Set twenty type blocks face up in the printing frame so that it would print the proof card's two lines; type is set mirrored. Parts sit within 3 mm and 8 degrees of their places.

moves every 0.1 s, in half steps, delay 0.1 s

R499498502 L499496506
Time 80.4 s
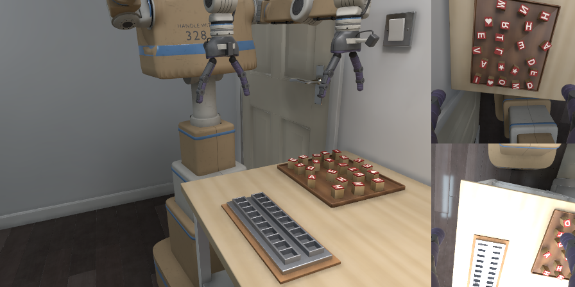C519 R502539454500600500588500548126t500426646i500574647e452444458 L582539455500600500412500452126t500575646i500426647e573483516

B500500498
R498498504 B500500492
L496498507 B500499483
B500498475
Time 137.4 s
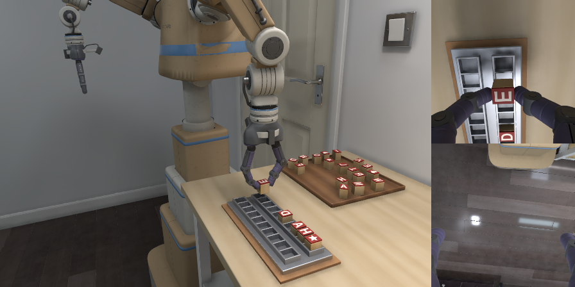C519 R377539528500600500541500409126t500426646i500574647e384444578 L522583409500600500594500533019t500518646i500482646e496465401

L504522502
L501522503
L501518503t500494498i500509497
L501512503t500498499i500503499
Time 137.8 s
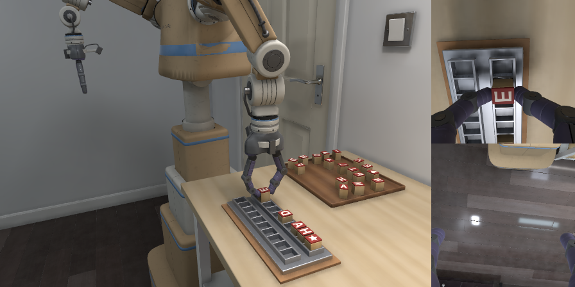C519 R377539528500600500541500409126t500426646i500574647e384444578 L523589409500600500594500534019t500518646i500482646e499469400

L503504504t500501500i500499500
L501500503t500503500i500497500
Lt500505500i500495500
Lt500506500i500494500
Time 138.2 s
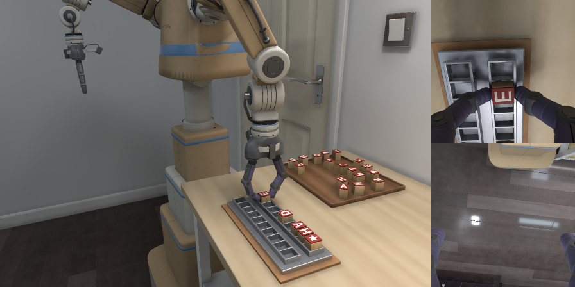C519 R377539528500600500541500409126t500426646i500574647e384444578 L523591409500600500594500534023t500520646i500481646e500470400

Lt500503500i500496500
L501494503
L501486503
L501476503
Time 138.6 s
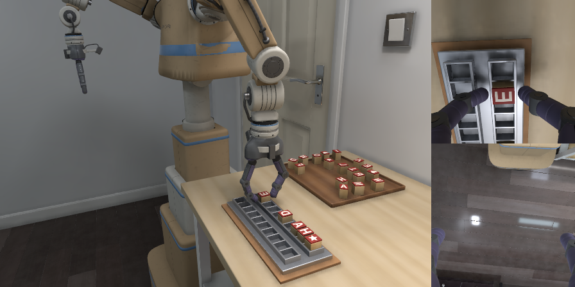C519 R377539528500600500541500409126t500426646i500574647e384444578 L523591409500600500594500534033t500525646i500476647e500470400

L501464503
L503460504t500496500i500505500
L518468509t500496499i500506499
L538478517t500496500i500504500
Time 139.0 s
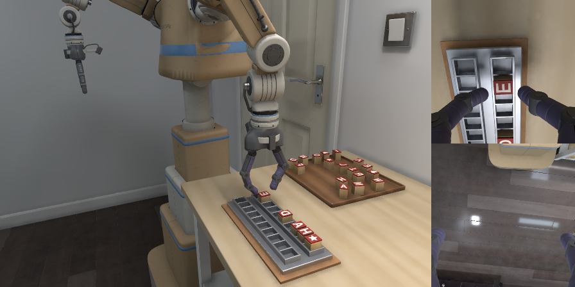C519 R377539528500600500541500409126t500426646i500574647e384444578 L523585409500600500594500534031t500524646i500476646e497466401

L567488527500498500500t500495499i500507498
L590492535t500501500i500499500
L607496541500498500500t500497499i500507498
L610498545499496502500t500501501i500498501
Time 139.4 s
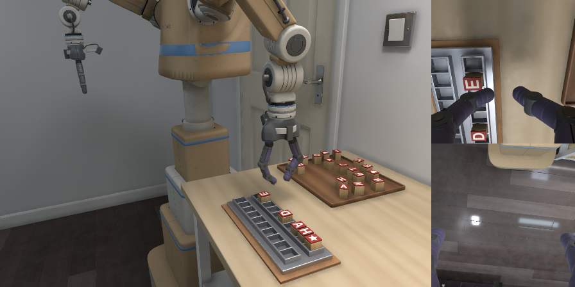C519 R377539528500600500542500409126t500426646i500574647e384444578 L535582414500600500594500535020t500519645i500483645e506468400

L613502546i500498501
L614508545498498499500
L608514544498498499500
L601518540498496499500
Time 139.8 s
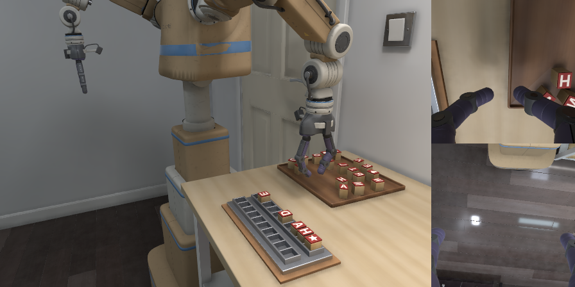C519 R377539528500600500541500409126t500426646i500574647e384444578 L558583422499600500593501537022t500520646i500481646e525476403

L576516532
L552510522
L528504512501500498500
L509500505
